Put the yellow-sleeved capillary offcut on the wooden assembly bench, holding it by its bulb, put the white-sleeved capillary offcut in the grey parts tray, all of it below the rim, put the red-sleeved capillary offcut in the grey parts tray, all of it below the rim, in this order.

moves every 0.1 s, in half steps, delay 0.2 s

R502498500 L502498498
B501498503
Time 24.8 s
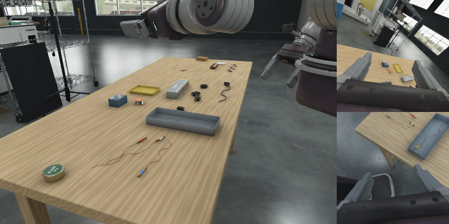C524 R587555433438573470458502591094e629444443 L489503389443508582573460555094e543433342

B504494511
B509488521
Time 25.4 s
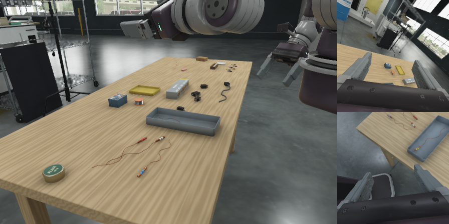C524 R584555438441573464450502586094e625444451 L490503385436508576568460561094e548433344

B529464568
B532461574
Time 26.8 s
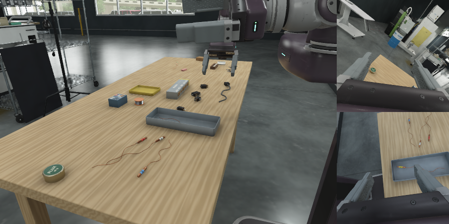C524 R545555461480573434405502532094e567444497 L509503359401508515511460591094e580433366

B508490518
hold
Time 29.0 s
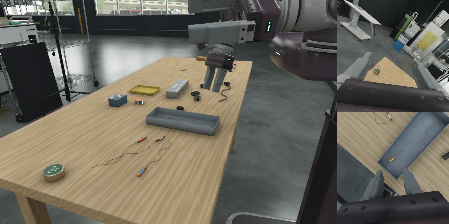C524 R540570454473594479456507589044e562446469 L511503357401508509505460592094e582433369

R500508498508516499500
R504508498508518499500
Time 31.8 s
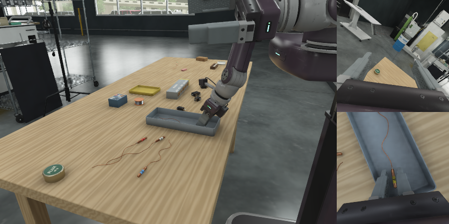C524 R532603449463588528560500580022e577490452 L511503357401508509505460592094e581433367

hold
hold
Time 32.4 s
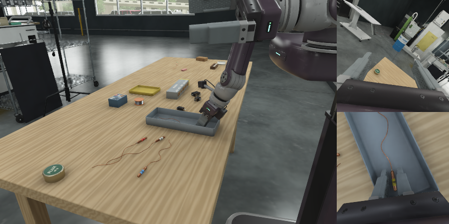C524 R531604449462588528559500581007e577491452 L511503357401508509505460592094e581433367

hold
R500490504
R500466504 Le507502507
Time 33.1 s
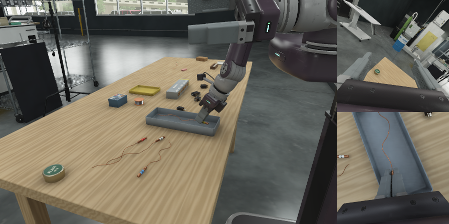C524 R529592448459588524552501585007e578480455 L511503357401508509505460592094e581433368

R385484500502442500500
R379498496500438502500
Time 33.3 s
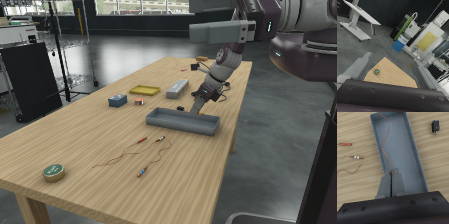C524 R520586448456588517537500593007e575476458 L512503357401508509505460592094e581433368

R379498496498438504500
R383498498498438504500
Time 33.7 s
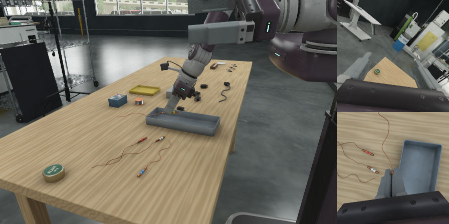C524 R494587447453588497493500600007e560479463 L511503357401508509505460592094e581433368

R437496496498468502500
R443496496498470504500
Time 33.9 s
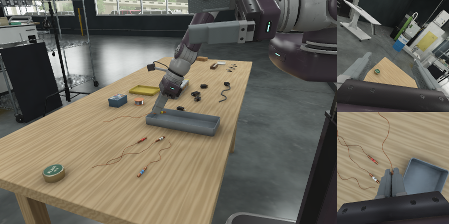C524 R486587446454588489477500597007e551480465 L511503357401508509505460592094e581433368

R443506498498468504500
R437536494498458502500
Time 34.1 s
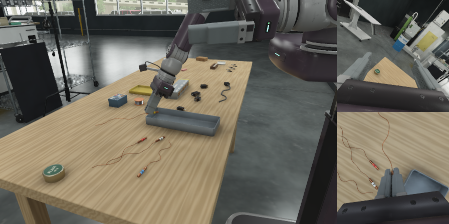C524 R480587446454588484467500594007e546480466 L511503357401508509505460592094e581433368

R441566496500454502500
R464576502500468502500
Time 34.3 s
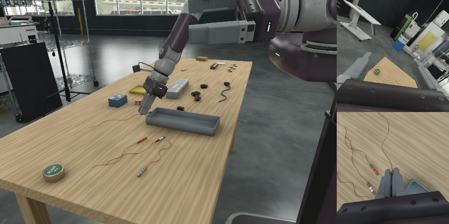C524 R474590445457587477454500589007e541485469 L511503357401508509505460592094e581433368

R486562501
R500542500
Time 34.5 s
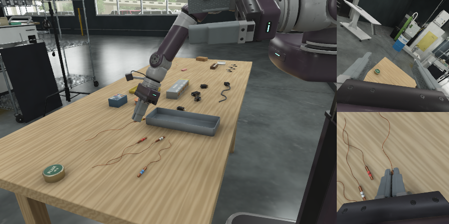C524 R469599445461588472442500582007e540498471 L511503358401508509505460592094e581433368

R502524498500500502500
hold
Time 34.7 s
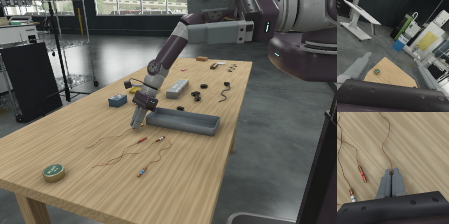C524 R469604445460587471442500581007e540503471 L511503358401508509505460592094e582433368

hold
R502502502
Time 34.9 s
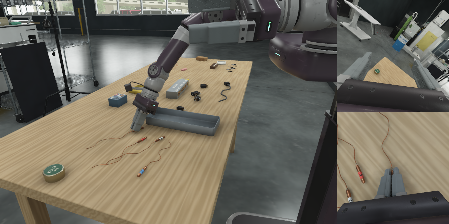C524 R469605445460587472441500581007e540505471 L511503357401508509505460592094e581433368

hold
R504502502500500500519
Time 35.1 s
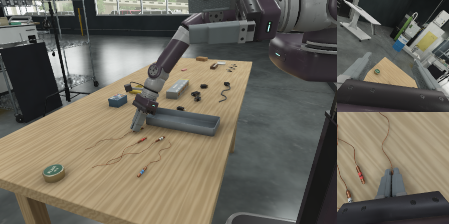C524 R469605445460587471441500581007e540505471 L511503357401508509505460592094e581433368

hold
R504502500
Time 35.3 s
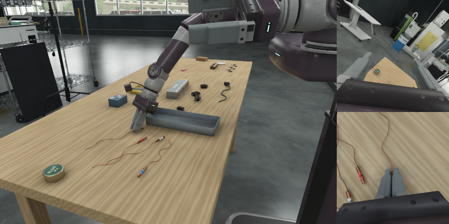C524 R469605445460587471441500581021e540505471 L511503357401508509505460592094e581433368

hold
R504492500
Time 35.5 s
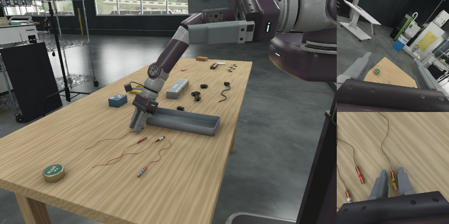C524 R469605445460587471441500581026e540505471 L511503358401508509505460592094e581433368

R504462500
R512430495500496500500
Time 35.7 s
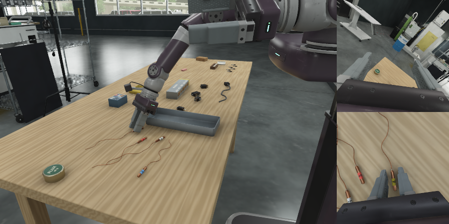C524 R469605445460587471441500581026e540505471 L511503357401508509505460592094e581433368

R545418483500488500500
R582432472500480498500
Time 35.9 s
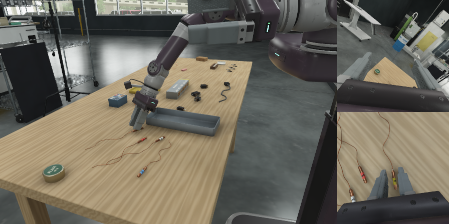C524 R469598444460587471440500580026e540497471 L511503357401508509505460592094e581433368

R613468460502476498500
R622500455502478498500
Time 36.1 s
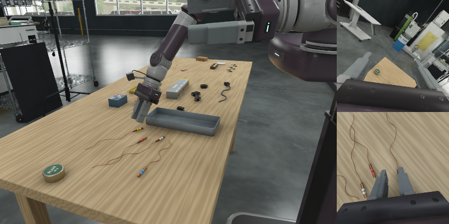C524 R477591441462587468435500576026e541485470 L511503357401508509505460592094e581433368

R605512465502482498500
R574508476500488496500
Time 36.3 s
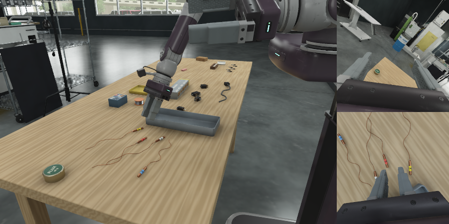C524 R489590437465587466430499571026e544480466 L511503357401508509505460592094e581433368

R539504488
R514502499500498498500
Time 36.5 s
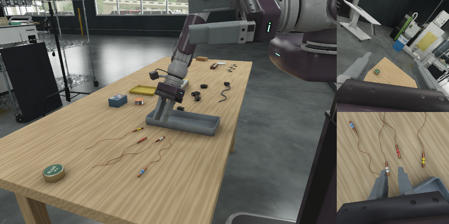C524 R496591434467587465427499568026e546479465 L511503357401508509505460592094e581433368

R504500502
hold
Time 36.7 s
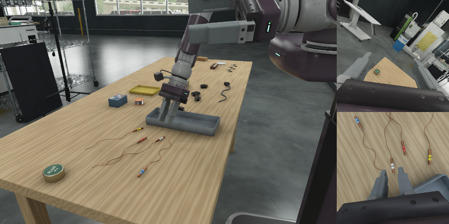C524 R498591434467588464426500567026e547479464 L511503357401508509505460592094e581433368

R500506496
R486528481500502500500
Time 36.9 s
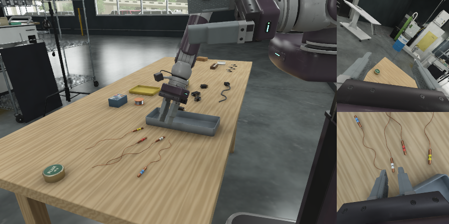C524 R498592434468588465426500567026e547479464 L511503357401508509505460592094e581433368

R475548470
R473556471500502502500
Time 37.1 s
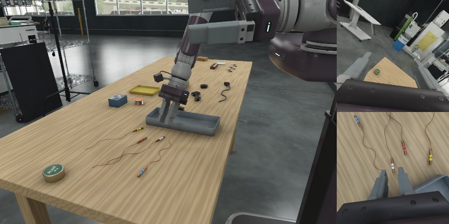C524 R497594432468588465426500568026e546482463 L511503357401508509505460592094e581433368

R477548476
R486530485
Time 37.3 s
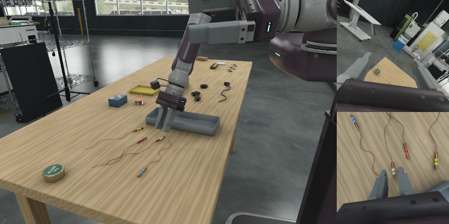C524 R494600429468588465427500568026e544489461 L511503357401508509505460592094e581433368

R495514494
R498504498
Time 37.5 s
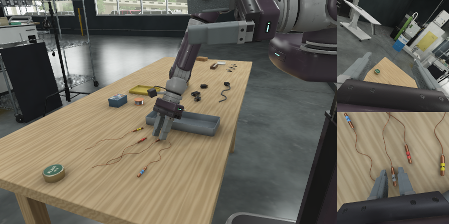C524 R492604427467588465427500568026e544493460 L511503357401508509505460592094e581433368

hold
hold
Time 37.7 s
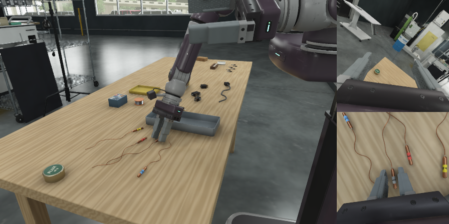C524 R492605427467588465427500568026e544494460 L511503358401508509505460592094e581433368

R500504500500500500474
hold
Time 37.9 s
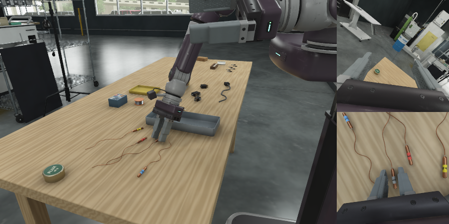C524 R492605427467588465427500568026e544494460 L511503358401508509505460592094e581433368

hold
hold
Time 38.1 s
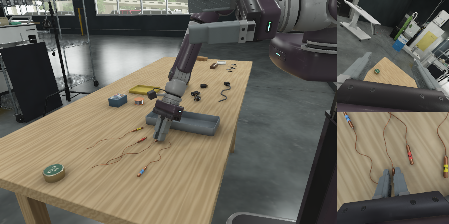C524 R492605426467588465427499568007e544494459 L511503357401508509505460592094e581433368

hold
R500486502
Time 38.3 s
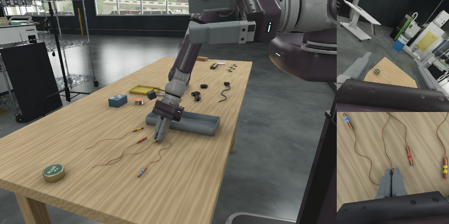C524 R492605426467588465427500568007e544494460 L511503357401508509505460592094e581433368

R502460502500502500500
R507428505500514500500
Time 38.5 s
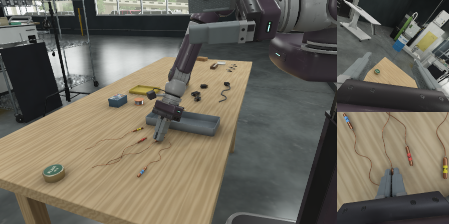C524 R492604426467588465427500568007e544493460 L511503357401508509505460592094e581433368

R519410510500532500500
R534426517500540498500
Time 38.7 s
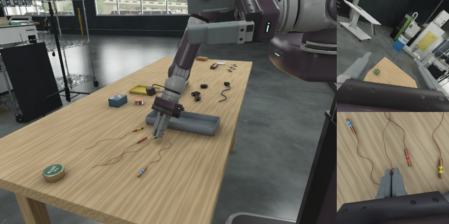C524 R492597427465587466430500571007e545487459 L511503357401508509505460592094e581433368

R546460521500540498500
R551486525500538498500
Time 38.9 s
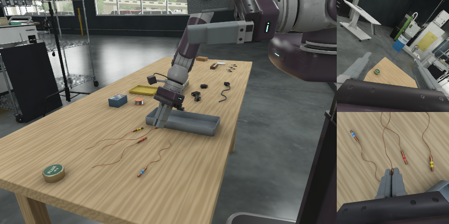C524 R494589428461587471441500581007e550478459 L511503357401508509505460592094e581433368

R555494527500538498500
R557498526502540498500
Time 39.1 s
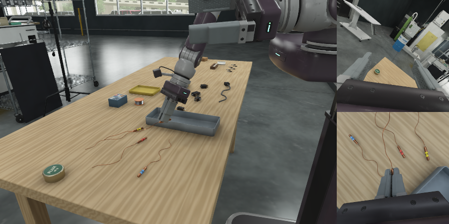C524 R499587431457587477453500588007e558478460 L511503357401508509505460592094e581433368

R559502528502540498500e598534518 Le500500498
R559502530502542500500e561508506
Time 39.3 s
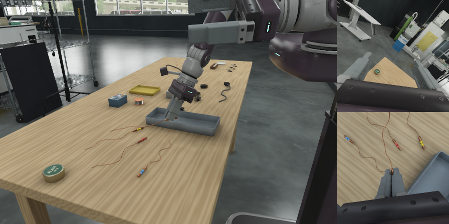C524 R504587433455588483465500594007e570482462 L511503357401508509505460592094e581433368

R555502531500542502500e531484493 Le502502504
R553502529500542502500e519476486 Le505502508
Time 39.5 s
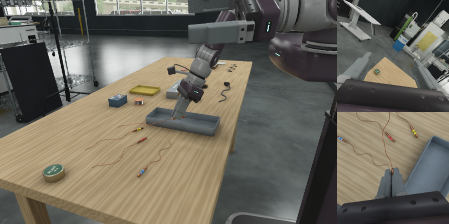C524 R511587437454588490479500598007e577483464 L511503357401508509505460592094e581433368

R559502530500544500500e516476482 Le505502508
R572502535500552500500
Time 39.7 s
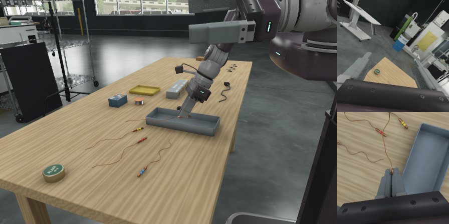C524 R516588440453588497495500600007e579481463 L511503357401508509505460592094e582434369

R576504537500554500500
R566504532500544500500
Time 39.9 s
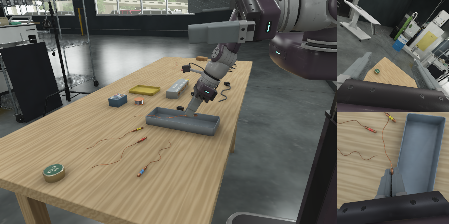C524 R523588443453588505513501599007e582479461 L511503357401508509505460592094e582433369

R547504523502528498500
R524502514
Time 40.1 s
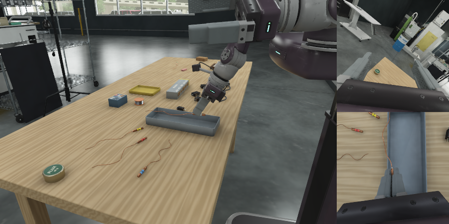C524 R530588446454588513529501596007e584477459 L511503357401508509505460592094e582434369

R507500505500504498500
hold
